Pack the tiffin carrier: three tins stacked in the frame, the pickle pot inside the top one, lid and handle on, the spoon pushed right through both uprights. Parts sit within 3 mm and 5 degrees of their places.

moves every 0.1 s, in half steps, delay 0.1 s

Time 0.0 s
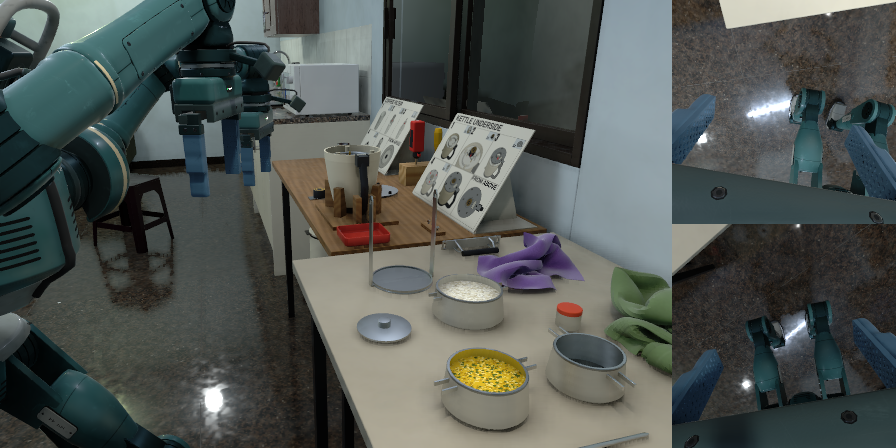C518 R463536408500600500489500401110e433515347 L462556494501600500489500401110e402503542

hold
B503499503
B509498513
B518496525
B528494537
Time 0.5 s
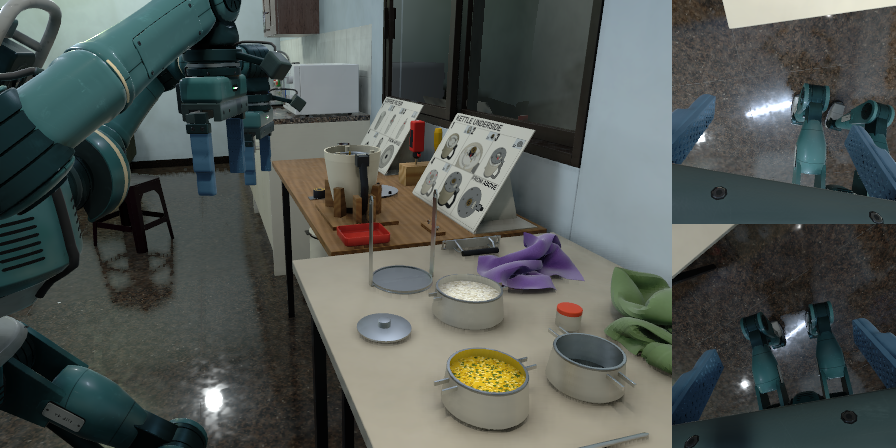C518 R465536410501600500491500400110e436515348 L462555496501600500492500400110e402503542

B536492548
B543491558
B548491565
B552491570
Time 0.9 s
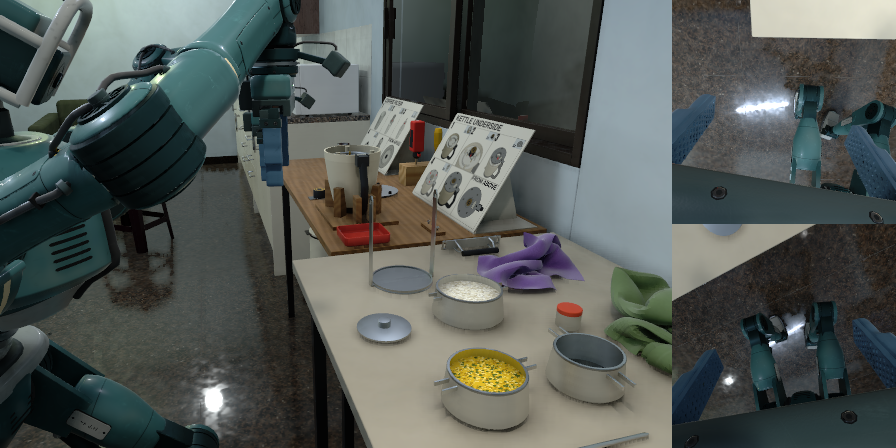C518 R483536422501600500507500400110e461515355 L467555506501600500507500400110e400504542

B555490574
B556490575
B555490574
B552490571
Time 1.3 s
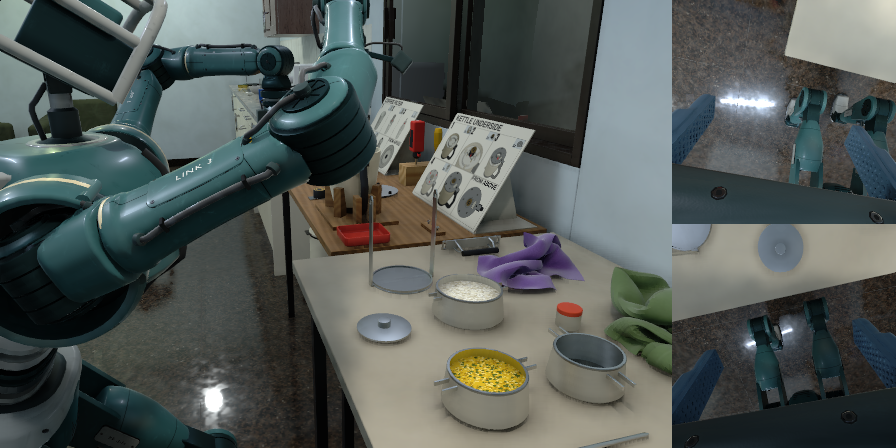C518 R506536443500600500529500404110e498515373 L470555522501600500530500404110e397504542

B548491566
B543492558
B536493549
B528494539
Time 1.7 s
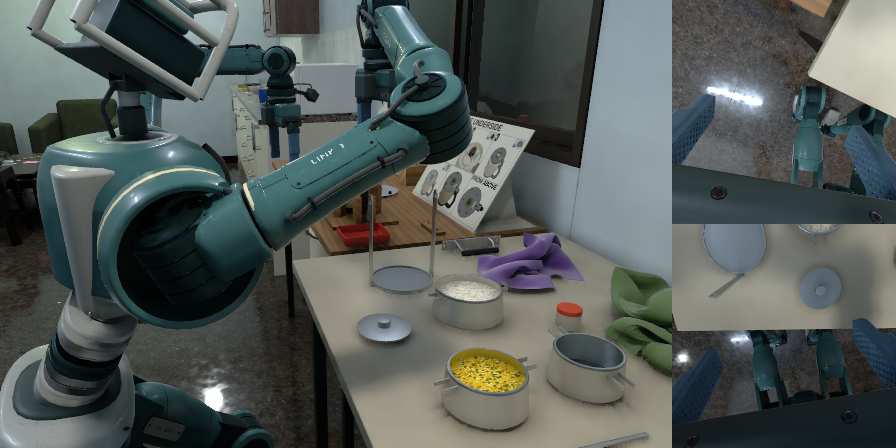C518 R520536466500600500547500412110e528515396 L470556536501600500547500412110e394504542

B520495527
B511497515
hold
hold
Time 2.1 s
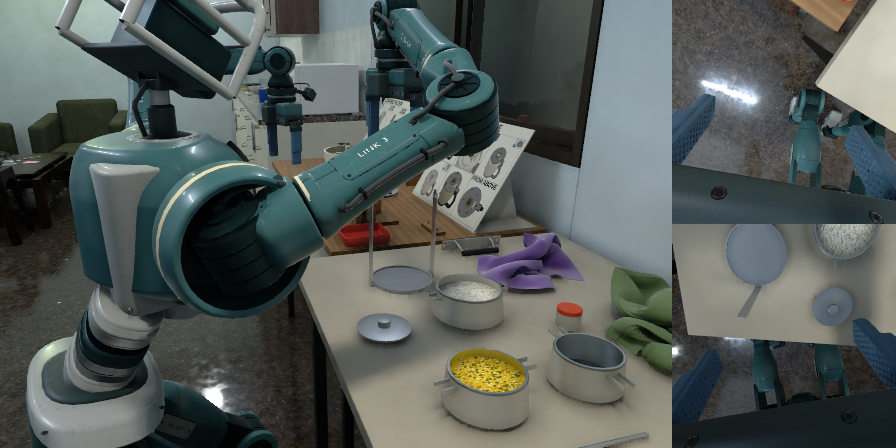C518 R524536475500600500554500416110e539515408 L470556541501600500554500416110e393504541

hold
hold
hold
hold
R506516497501502501493e504500487
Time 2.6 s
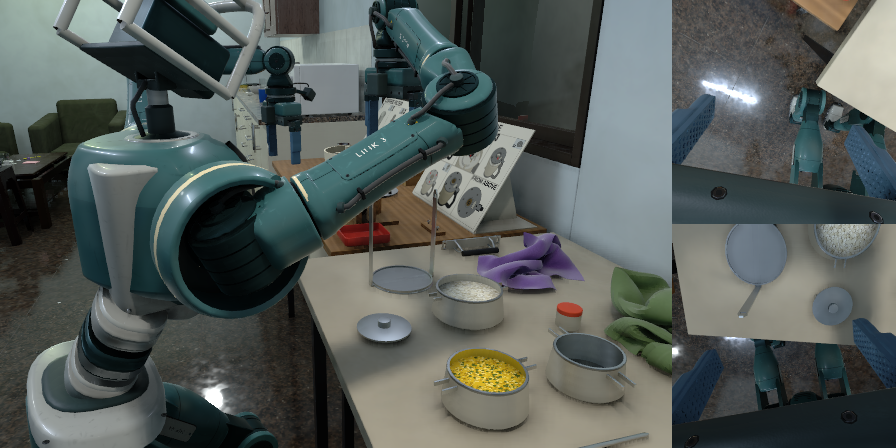C518 R524536474501600500553500415110e539515408 L469556541501600500554500416110e393503541

R514534494501504501478e508498472
R524550490504508501500e512500459
R528562488506510503477e515504453
R532568487506510503500e519518457
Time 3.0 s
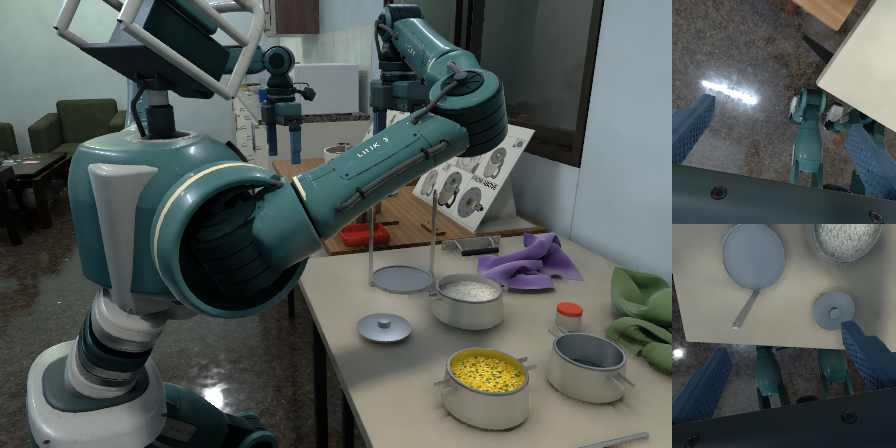C518 R527543473500600502551501414088e541515403 L469556541501600500554500416110e393504541

R532570487504510501480e521532464
R531572486504512501500e521538467
R530570487506512503480
R531568488506510503500
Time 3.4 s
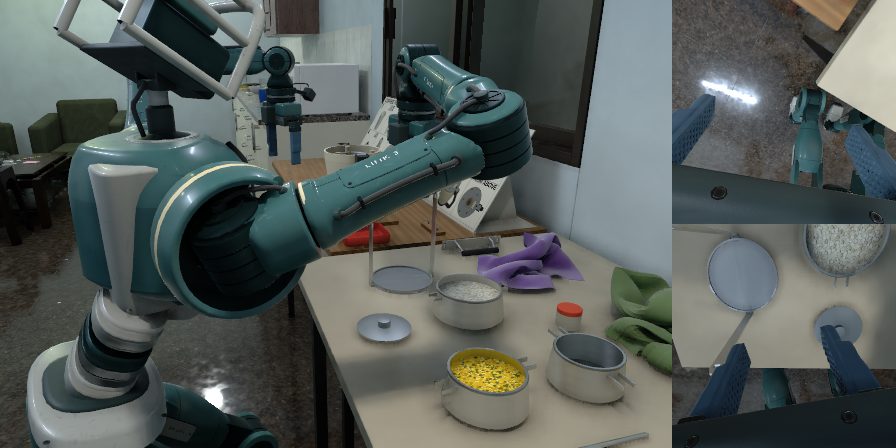C518 R534558471499600505543505410059e545521394 L469556541501600500554500416110e393504541

R532570487504510501480
R532568487504510501500
R530566487504510501488
R524552490504508501500
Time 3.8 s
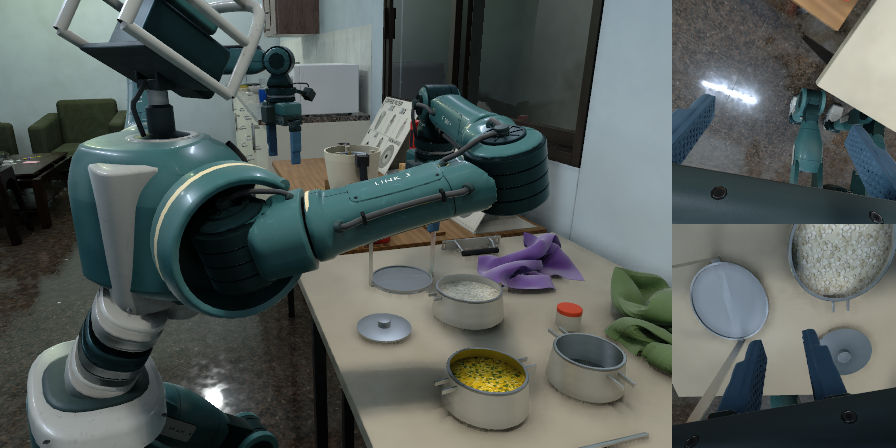C518 R540572468498600509537509407032e549530388 L469556541501600500554500416110e393503541

R516536493503506503500
R508518497
hold
hold
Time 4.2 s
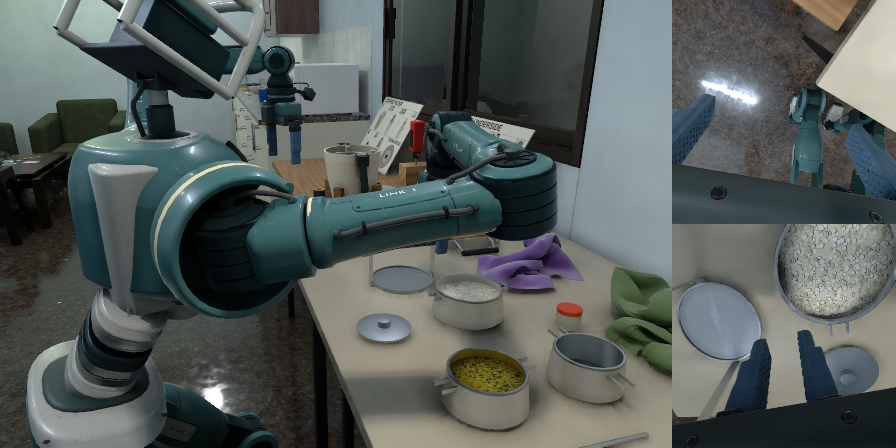C518 R545582466496599512532512406024e550535384 L469556541501600500554500416110e393503541

hold
hold
R507508504
R517520508
R530534513500502500500
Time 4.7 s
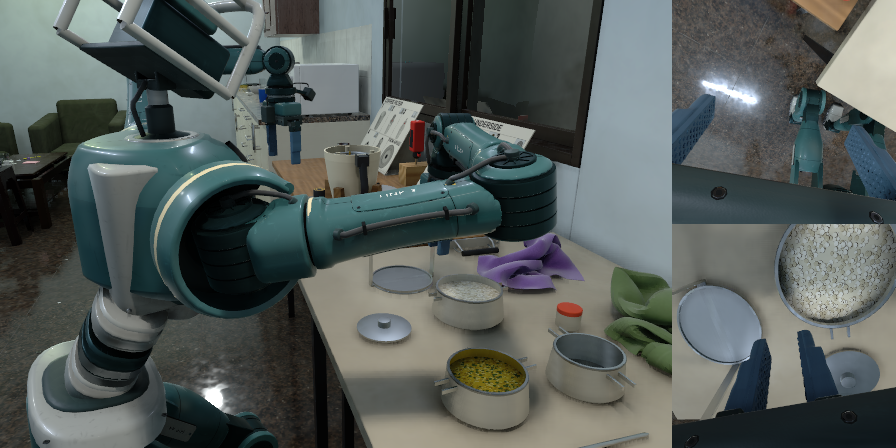C518 R546583467496599512532512406024e550535385 L469556541501600500554500416110e393503541

R538542515
R534544514
R526540511e502514513
R514534508501502499500e500506508
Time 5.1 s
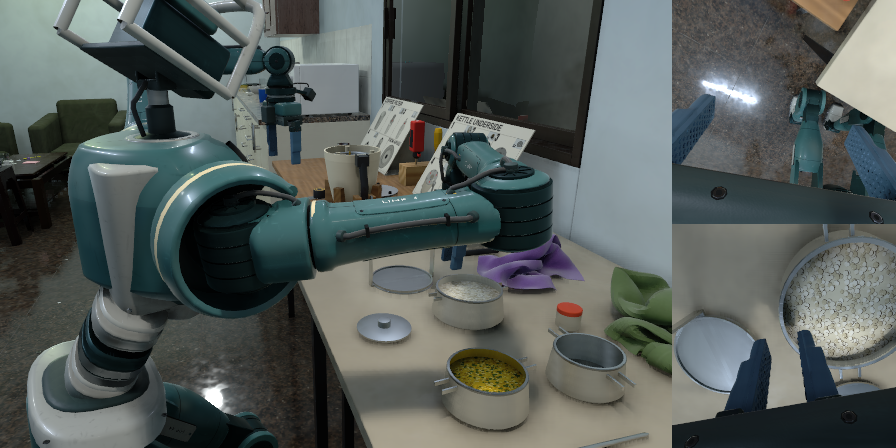C518 R553592470496599511531512406024e551539387 L469556541501600500554500416110e393503541

R504532504e501512504
R500528503e501514504
R500524503
R500514503
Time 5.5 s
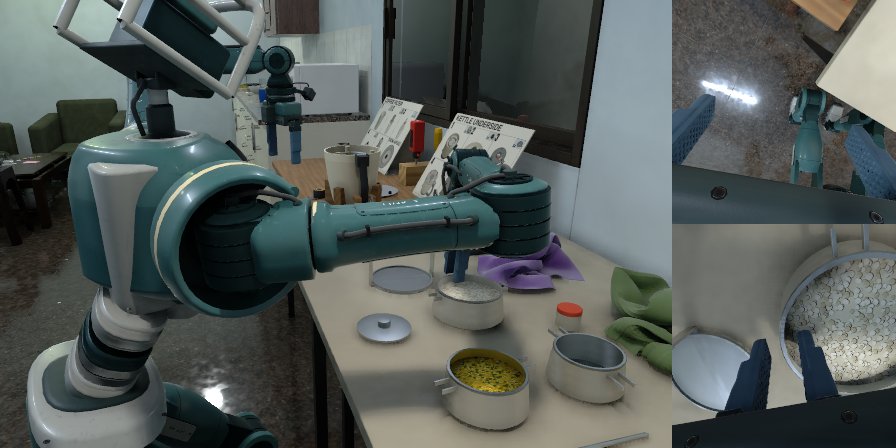C518 R555599471497599512530512405024e551542389 L469556541501600500554500416110e393503541

R500504500
hold
R500500500500500500476
hold
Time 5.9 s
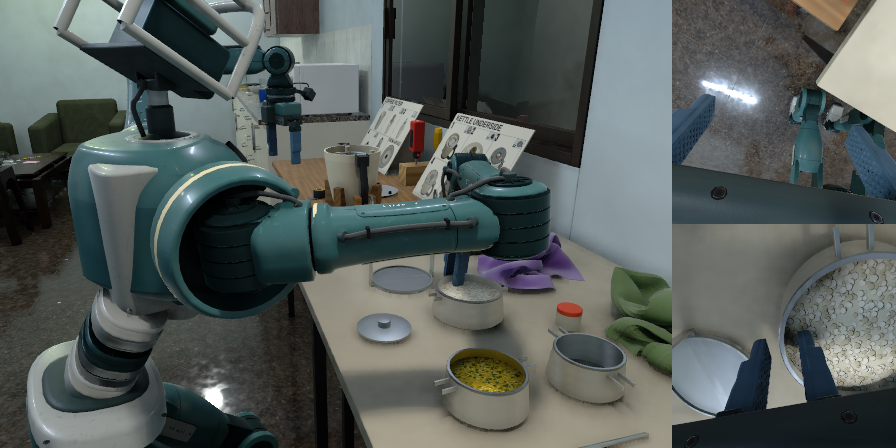C518 R555600471497599512530512405024e551543389 L469556541501600500554500416110e393504541

hold
hold
hold
hold
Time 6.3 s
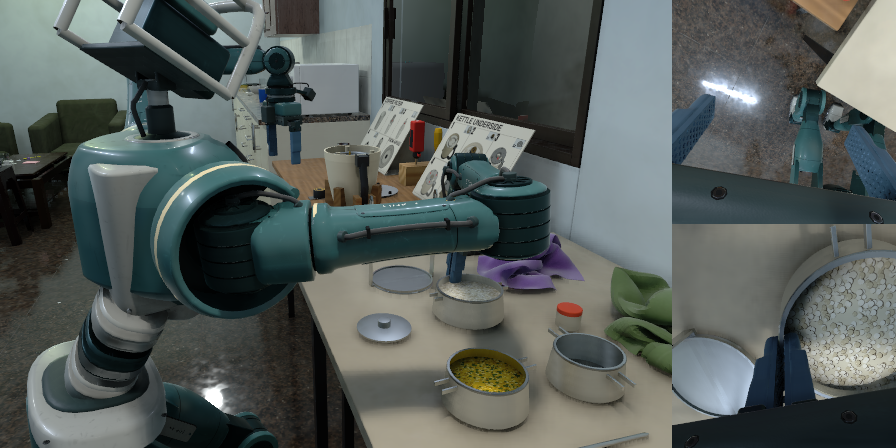C518 R555600471497599512530512405004e551543389 L469556541501600500554500416110e393504541

R500498500
R500488500
R500474500
R500452500
R500436500
R500430500
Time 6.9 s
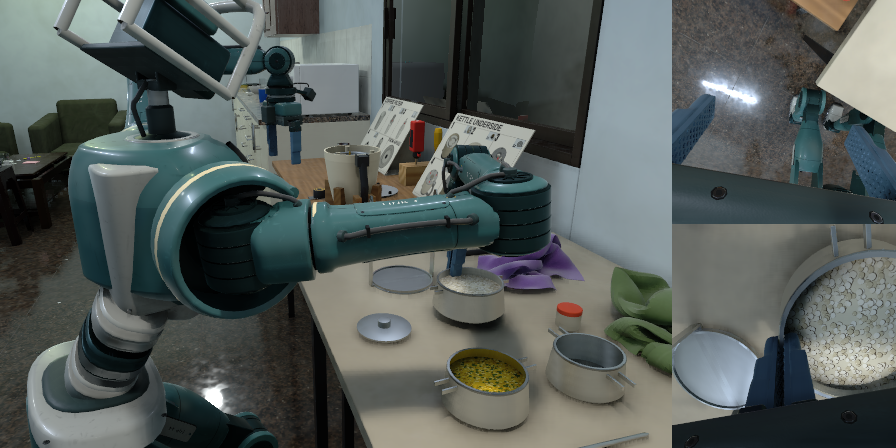C518 R554595471497599512530513405003e551540388 L469556541501600500554500416110e393504541

R500436500
R500452500
R500470500
R500486500
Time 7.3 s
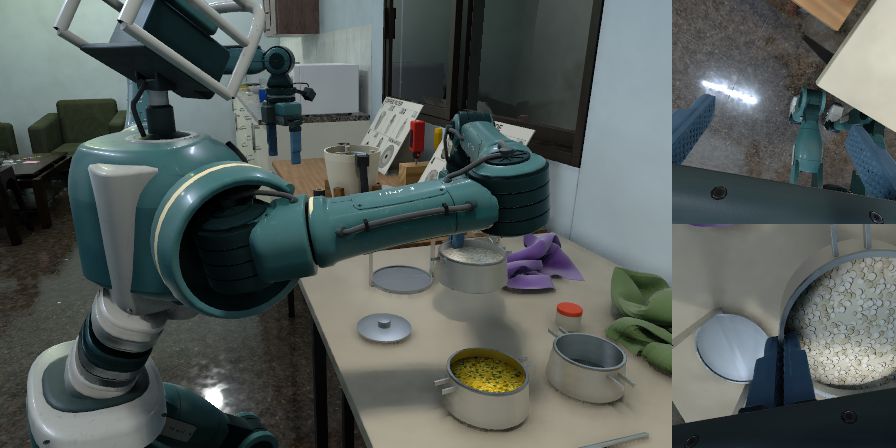C518 R554582471497599512530513405003e550535389 L469556541501600500554500416110e393504541

hold
R500496500499500499500
hold
R499496499497500500500
